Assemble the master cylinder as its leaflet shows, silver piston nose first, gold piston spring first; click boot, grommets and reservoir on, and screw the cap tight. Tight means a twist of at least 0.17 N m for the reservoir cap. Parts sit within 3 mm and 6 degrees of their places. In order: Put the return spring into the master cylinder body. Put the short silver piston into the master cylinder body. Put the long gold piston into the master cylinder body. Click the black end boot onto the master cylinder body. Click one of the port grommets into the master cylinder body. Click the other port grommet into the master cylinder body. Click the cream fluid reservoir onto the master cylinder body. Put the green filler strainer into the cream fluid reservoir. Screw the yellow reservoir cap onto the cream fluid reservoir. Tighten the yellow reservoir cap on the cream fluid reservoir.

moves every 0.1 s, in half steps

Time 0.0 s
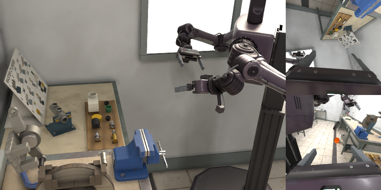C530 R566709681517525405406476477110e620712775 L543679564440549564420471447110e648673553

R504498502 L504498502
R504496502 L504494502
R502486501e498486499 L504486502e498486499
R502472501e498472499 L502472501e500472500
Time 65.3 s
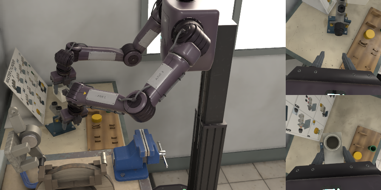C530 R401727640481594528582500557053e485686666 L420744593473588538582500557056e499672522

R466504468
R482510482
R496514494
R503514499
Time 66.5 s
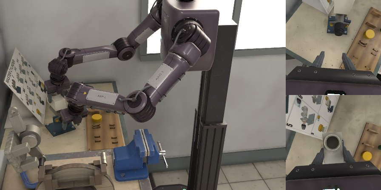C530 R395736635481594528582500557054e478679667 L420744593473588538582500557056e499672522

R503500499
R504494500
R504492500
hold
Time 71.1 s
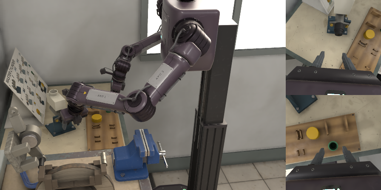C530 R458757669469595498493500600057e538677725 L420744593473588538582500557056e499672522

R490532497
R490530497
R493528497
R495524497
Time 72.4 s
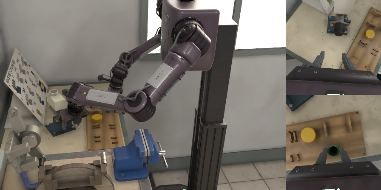C530 R455765669469595497493500600038e535679722 L420744593473588538582500557056e499672522

R503498499499500502490
R503498499500500500490
hold
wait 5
R501498498
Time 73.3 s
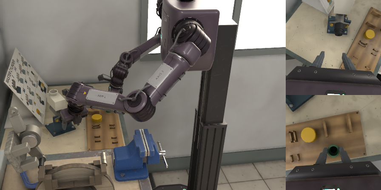C530 R455765669469595497493501600038e535679723 L420744593473588538582500557056e499672522

R500498496
hold
R503500499
hold
R502494501
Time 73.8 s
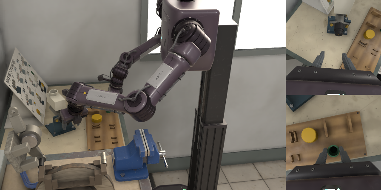C530 R455765668469595497493501600038e535679722 L420744593473588538582500557056e499672522

R503472499
R499446497
R488424492e501520480
R474412485
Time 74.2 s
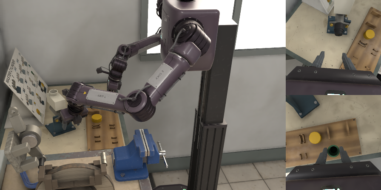C530 R453752667468595497493501600038e536680722 L420744593473588538582500557056e499672522

R447422477
R424438468
R423452465
R432458465500500500500e385492480
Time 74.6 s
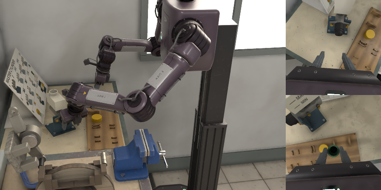C530 R437739660468595497493501600038e521691706 L420744593473588538582500557056e499672522

R440458469e365440535
R436456476e363416541
R431454473e375416515
R424450468e388420493
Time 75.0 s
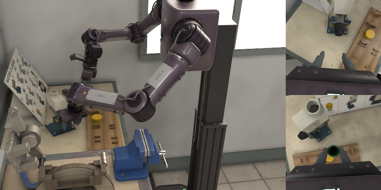C530 R422730654468595497493500600038e493676712 L420744593473588538582500557056e499672522

R417444465500500500500e397424475
R415442464e409432458
R416442462e421434451
R417444460e428430447
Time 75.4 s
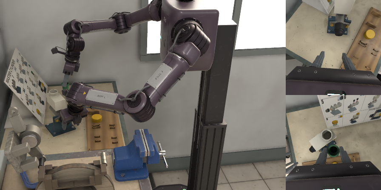C530 R403718645469595498493500600038e473660705 L420744593473588538582500557056e499672522

R421450462e436428445
R441478474e456446457
R467510486e479478470
R487518494
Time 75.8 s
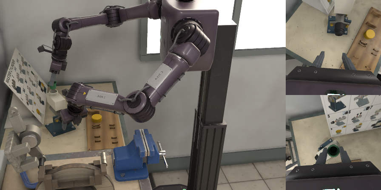C530 R391716640469595498493500600038e464649696 L420744592473588538582500557056e499672522

hold
R504500500
hold
hold
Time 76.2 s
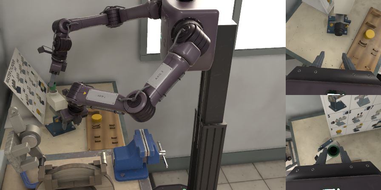C530 R391716640468595497493500600038e464649696 L420744593473588538582500557056e499672522

R503510499
R505524498
R505532498501500503500
R503532499
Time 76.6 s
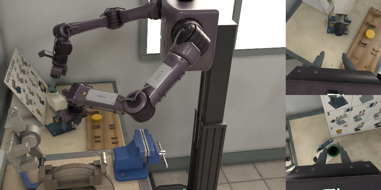C530 R391722640468595498493500600038e465651696 L420744593473588538582500557056e499672522

R502526501
R504518500500500500519
R504510500
hold
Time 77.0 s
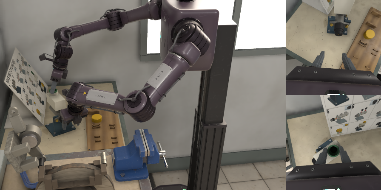C530 R391726640467595498493500600038e465653695 L420744593473588538582500557056e499672522

hold
hold
hold
hold
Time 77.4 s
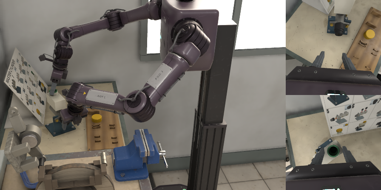C530 R391726640468595498493500600057e465653695 L420744593473588538582500557056e499672522

hold
hold
hold
R513480502502492496500
R528466502502484492512
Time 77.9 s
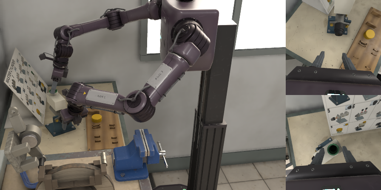C530 R393723640469595497489499599057e465652696 L420744593473588538582500557056e499672522

R549482504503476490500
R570512507506470487500e504484524
R582540509507470486500e505482527
R588558511507470486500e511498523
